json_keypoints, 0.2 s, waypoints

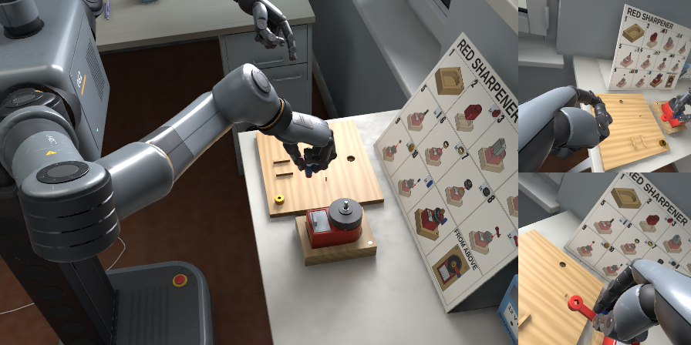R 515 -177 1003, 0 1 -100, 100 2 0, 3, tips 17 35 123, 24 51 125, 6 58 124, -13 41 60. L 472 113 1066, -27 -77 -58, -93 7 35, 0, tips 35 -77 94, 29 -110 121, 6 -40 65, -13 -37 60. Base. Camera 389 -866 1690, 3 70 -71, 99 -12 -7
{"right": {"points": [515.2, -178.1, 1122.8, 504.0, -177.4, 1002.8, 527.0, -176.9, 1002.9], "thumb": [16.8, 35.2, 123.2], "index": [23.9, 51.5, 124.7], "middle": [5.6, 57.8, 124.5], "ring": [-13.3, 40.7, 59.8]}, "left": {"points": [504.0, 205.5, 1135.5, 462.3, 113.7, 1069.7, 481.0, 112.3, 1062.8], "thumb": [35.5, -77.5, 94.3], "index": [29.5, -109.6, 120.9], "middle": [5.6, -39.9, 64.7], "ring": [-13.0, -37.4, 59.7]}, "base": [0.0, 0.0, 0.000]}

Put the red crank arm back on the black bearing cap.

{"right": {"points": [532.8, -200.3, 1162.8, 523.0, -200.4, 1042.8, 542.9, -198.4, 1042.9], "thumb": [18.0, 47.3, 119.4], "index": [23.0, 46.4, 122.0], "middle": [5.6, 50.7, 121.5], "ring": [-13.3, 41.7, 57.5]}, "left": {"points": [504.1, 204.7, 1134.9, 461.8, 112.9, 1069.4, 480.5, 111.5, 1062.3], "thumb": [36.0, -78.1, 94.4], "index": [29.5, -109.4, 121.4], "middle": [5.6, -39.9, 64.6], "ring": [-12.8, -37.5, 59.6]}, "base": [0.9, 0.1, 0.000]}
